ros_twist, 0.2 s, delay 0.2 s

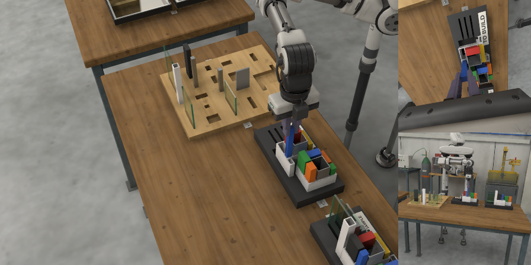R 691 167 171, 1 0 -100, -99 13 -1, 14. Base. Camera 1192 811 1071, -25 -62 -74, -89 45 -8

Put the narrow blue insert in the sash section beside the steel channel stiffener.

twist: {linear: {x: 0.000, y: -0.002, z: -0.104}, angular: {x: 0.00, y: 0.00, z: 0.00}}
gripper: {position: 0.000}
cmd_vel: {linear: {x: 0.000, y: 0.000}, angular: {z: 0.00}}
